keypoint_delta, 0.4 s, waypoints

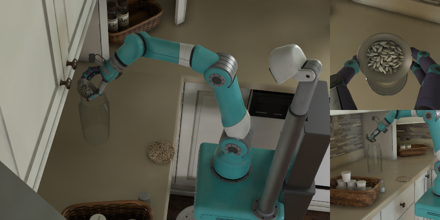R -197 1288 1217, -71 68 -18, -25 0 97, 65, tips 0 -42 122, 10 40 123, -10 36 123. Camera 1533, 3 75 66, 100 -4 0

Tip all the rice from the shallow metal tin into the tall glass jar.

R506513500476477511485476483t500509500i500492500m500491499
